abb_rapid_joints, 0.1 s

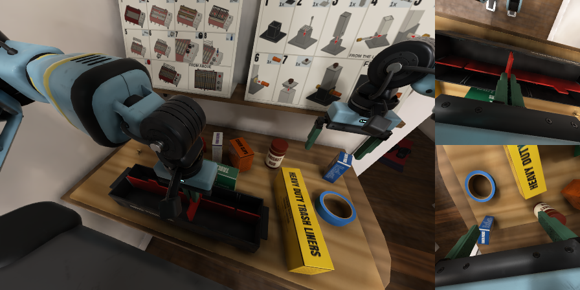R joints 137 35 -100 89 -74 91 -127, 550 -190 199, 0 0 -100, 0 100 0, 110. L joints 142 38 -104 135 -76 78 -87, 339 131 144, 0 0 -100, -1 100 0, 3. Torso joints 391. Base. Camera 198 25 478, 68 22 -70, 30 -95 0
T_ROB_R: MoveAbsJ [137.1,35.0,-100.0,89.2,-74.5,91.2,-127.0], vmax, fine, tool0;
T_ROB_R: g_MoveTo 110.0;
T_ROB_L: MoveAbsJ [141.8,38.2,-103.7,134.8,-75.8,78.1,-86.6], vmax, fine, tool0;
T_ROB_L: g_MoveTo 2.9;
Set_torso [391.2];
Set_base [0.0,0.0,0.0];

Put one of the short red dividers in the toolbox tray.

T_ROB_R: MoveAbsJ [137.2,35.0,-100.0,89.2,-74.4,91.2,-127.0], vmax, fine, tool0;
T_ROB_L: MoveAbsJ [139.2,37.7,-106.2,135.5,-80.4,76.1,-85.2], vmax, fine, tool0;
T_ROB_L: g_MoveTo 0.0;
